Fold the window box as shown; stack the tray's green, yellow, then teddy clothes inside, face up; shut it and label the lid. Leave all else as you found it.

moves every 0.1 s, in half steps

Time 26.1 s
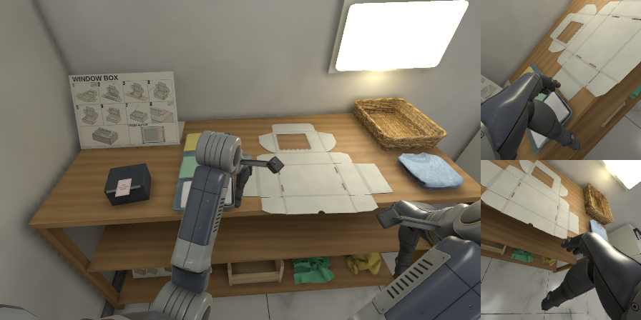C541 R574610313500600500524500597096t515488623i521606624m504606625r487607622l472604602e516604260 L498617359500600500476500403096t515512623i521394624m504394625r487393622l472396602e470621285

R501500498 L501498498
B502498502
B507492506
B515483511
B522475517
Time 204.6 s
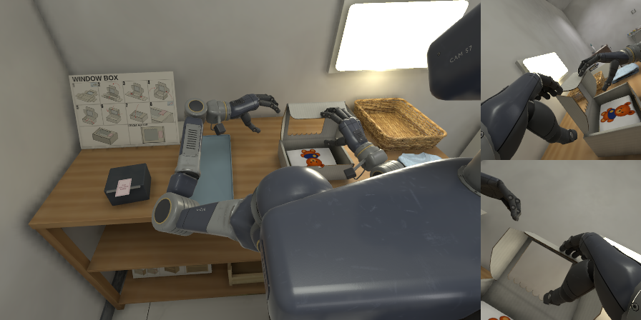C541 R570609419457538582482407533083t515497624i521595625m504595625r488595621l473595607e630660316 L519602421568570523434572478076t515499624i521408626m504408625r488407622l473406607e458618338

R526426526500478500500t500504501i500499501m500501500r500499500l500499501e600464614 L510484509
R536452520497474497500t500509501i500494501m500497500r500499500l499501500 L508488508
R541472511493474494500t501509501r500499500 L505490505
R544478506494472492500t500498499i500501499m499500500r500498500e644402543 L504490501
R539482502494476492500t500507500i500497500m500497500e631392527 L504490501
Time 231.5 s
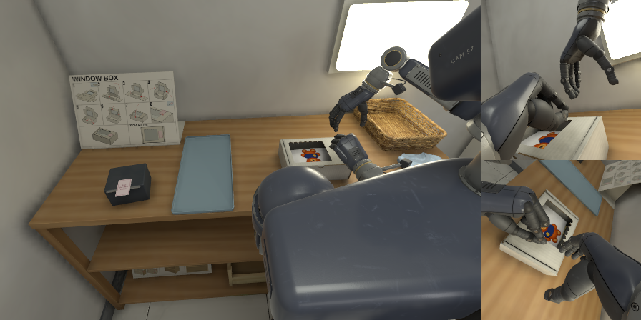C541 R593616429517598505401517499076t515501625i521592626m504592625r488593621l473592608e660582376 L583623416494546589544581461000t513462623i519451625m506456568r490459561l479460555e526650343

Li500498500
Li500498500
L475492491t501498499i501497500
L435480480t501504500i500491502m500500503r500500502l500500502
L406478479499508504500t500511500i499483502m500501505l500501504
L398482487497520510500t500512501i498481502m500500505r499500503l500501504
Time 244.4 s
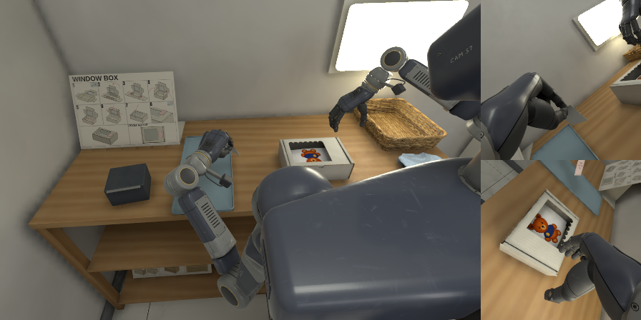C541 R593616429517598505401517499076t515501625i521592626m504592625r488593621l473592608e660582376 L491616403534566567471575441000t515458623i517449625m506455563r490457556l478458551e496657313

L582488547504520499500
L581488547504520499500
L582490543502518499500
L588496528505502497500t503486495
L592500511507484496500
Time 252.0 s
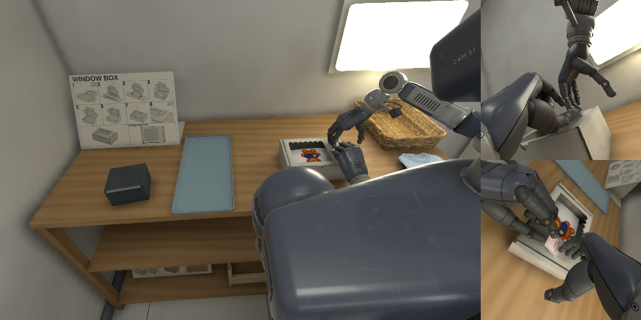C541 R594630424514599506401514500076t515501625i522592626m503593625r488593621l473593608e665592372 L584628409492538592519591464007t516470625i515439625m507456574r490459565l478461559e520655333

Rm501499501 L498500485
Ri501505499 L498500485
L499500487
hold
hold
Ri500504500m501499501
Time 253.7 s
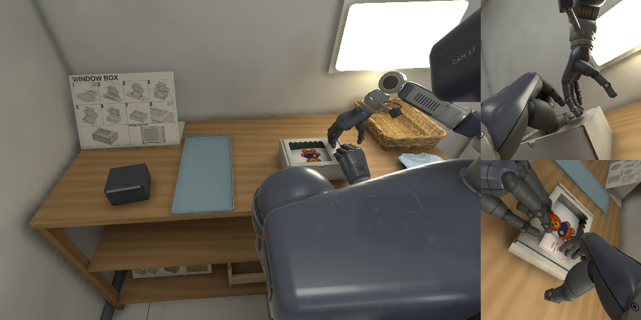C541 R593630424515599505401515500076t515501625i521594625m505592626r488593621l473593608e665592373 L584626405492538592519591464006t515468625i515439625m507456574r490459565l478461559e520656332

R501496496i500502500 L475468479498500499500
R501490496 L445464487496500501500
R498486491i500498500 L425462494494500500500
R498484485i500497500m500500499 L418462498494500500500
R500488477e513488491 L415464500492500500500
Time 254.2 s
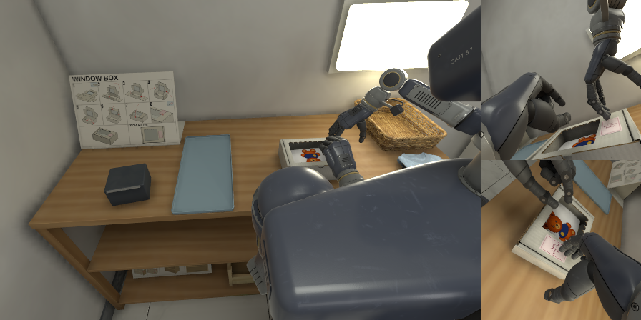C541 R594628422517598505401517499076t515501625i521593625m505593626r488593621l473593608e665590373 L568617403492543590518589459006t515468625i515439625m507456574r490459565l478461559e514659321

R500492471 L417464502490500499500e485506450
R501492467 L417462502490500499500
R501494467 L418464503490500499500
R500494477 L444474499
R498498491 L478490498498498499500
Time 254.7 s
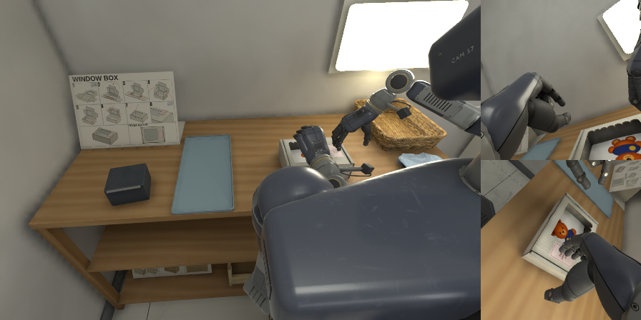C541 R594626415517598505402517499076t515501625i521593625m505593625r488593621l473593608e669589370 L549609403492550586519586452006t515468625i515439625m507456574r490459565l478461559e512660311

R499508498
R499520498
R499526498
R499526498
R499518496
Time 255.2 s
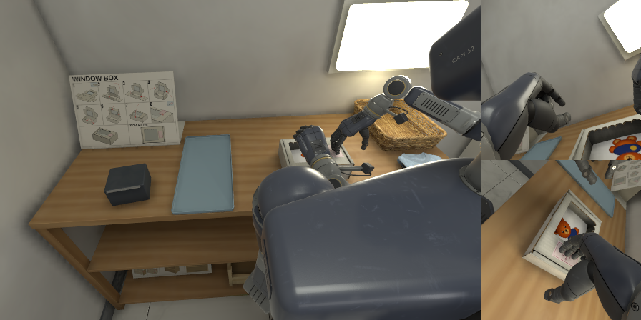C541 R594630415516599505401516500075t515501625i521591625m504592625r488593621l473593608e669592369 L549609403492550586519585452006t515468625i515439625m507456574r490459565l478461559e512660312

R501514496m499500500
hold
Rm500501500
R502512499i501502500
R502500499
R502486499e496478505
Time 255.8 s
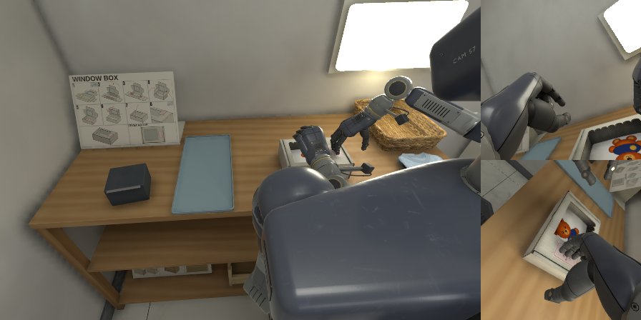C541 R594631415516599505401516500076t515501625i521592625m504592625r488593621l473593608e670593369 L549609403492551586519585452006t515468625i515439625m507456574r490459565l478461559e512660312

R501474498m500501501
R501464498m500500501
R528454497499506510500
R560444500498514524500 L499498498500502500500
R568448502497514526500i500499500m500500499e548512453 L484496498497510503500
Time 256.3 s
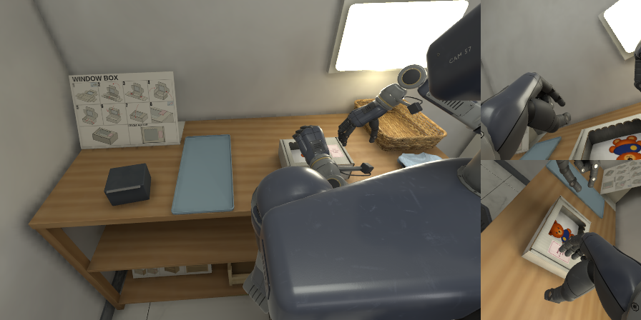C541 R600620415509600504400508504076t515501625i521593625m504593626r488593621l473593608e674591365 L549609404492551586519585451006t515468625i515439625m507456574r490459565l478461559e512660311

R556460501496510522500 L464494496492518506500
R544466499497510518500 L449492497490524506500
R539468500498510516500 L445488495493526504500
R537476493496514514500 L447488496495524505500
R537484485494518509500 L451488497494524507500
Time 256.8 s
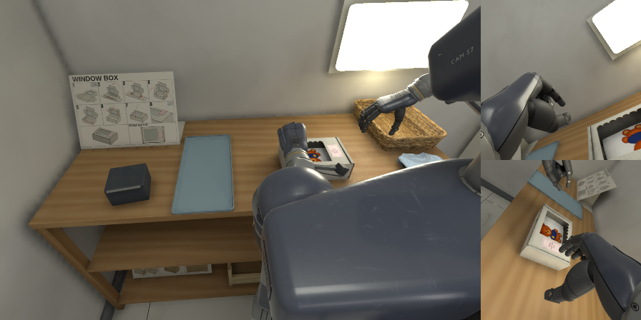C541 R612611415491600501402491515076t515501625i521592625m504593625r488593621l473593608e682594356 L537607403507557582504582443006t515468625i515439625m507456574r490459565l478461559e516661301

R538488481492520506500 L455488496492526506500
R536488481492522506500e525500461 L455488496492526506500
R541488480492524506500e527500455 L449488497492528506500
R546486477490526508500e525504453 L445488495490532508500
R549486474490528508500e524506451 L443486495490534508500
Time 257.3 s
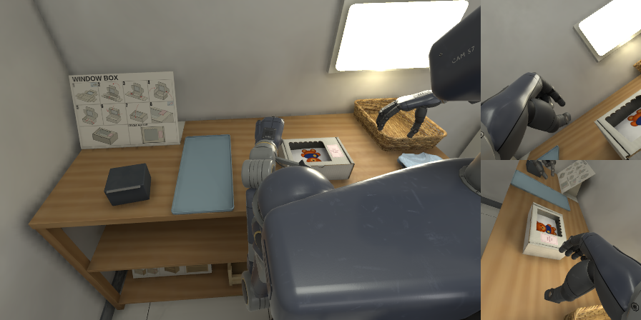C541 R624608410484599496408487537076t515501625i521592625m504593625r488593621l473593608e689595345 L524604402522564574483577438006t515468625i515439625m507456574r490459565l478461559e507660312

R532490480493520504500e516504463 L458488495493526504500
R513496491 L483492495498512501500
R501500498500502500500
hold
R499498498500500500500
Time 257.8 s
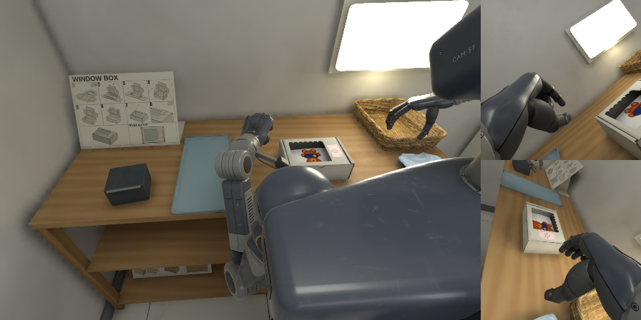C541 R628607408481598494412486546076t515501625i521592625m504593625r488593621l473593608e691596340 L519603402528567569474574438006t515468625i515439625m507456574r490459565l478461559e499657317

hold
hold
R499496496 L501500496
hold
hold
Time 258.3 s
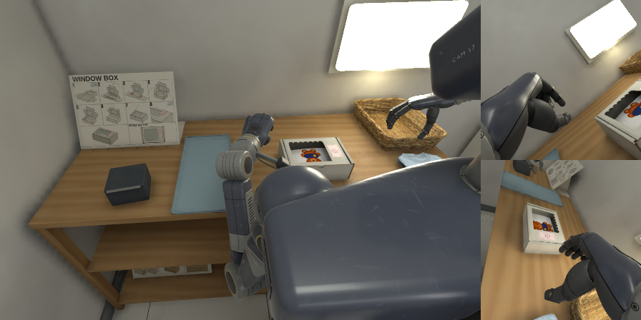C541 R628606407481598494412486546076t515501625i521592625m504593625r488593621l473593608e691595340 L519603402528567569474574438006t515468625i515439625m507456574r490459565l478461559e499657317

hold
hold
hold
hold
hold
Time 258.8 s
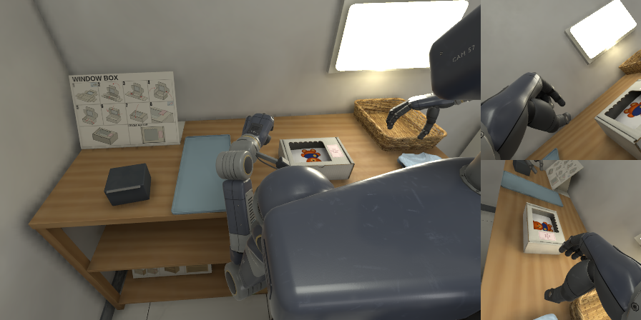C541 R628606407481598494412486546076t515501625i521592625m504593625r488593621l473593608e691595340 L519603402529567569474574438006t515468625i515439625m507456574r490459565l478461559e499657317

hold
hold
hold
hold
hold
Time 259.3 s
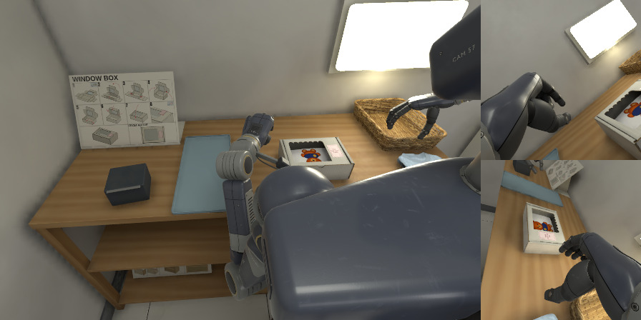C541 R628606407481598494412486546076t515501625i521592625m504593625r488593621l473593608e691595340 L519603402529567569474574438006t515468625i515439625m507456574r490459565l478461559e499657317

done
